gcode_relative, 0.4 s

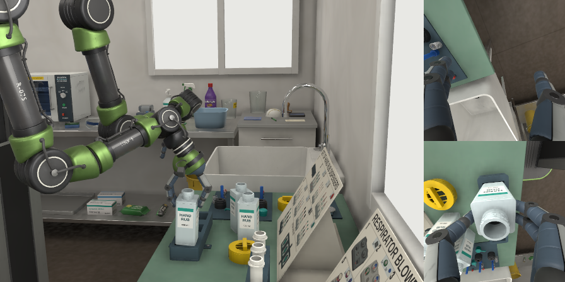R 388 123 164, -7 7 -100, -100 -3 7, 53, tips 0 -35 145, 12 35 146, -12 35 146. L 231 627 165, 0 0 -100, -91 43 0, 126, tips 0 75 145, 12 -74 147, -12 -74 147. Base. Camera 667 -1071 592, -17 96 -20, 99 17 -2

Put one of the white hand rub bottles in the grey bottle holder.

T1 G91 G1 X-6.3 Y5.7 Z-7.8 A-2.7 B-3.3 C0.1 S38.0
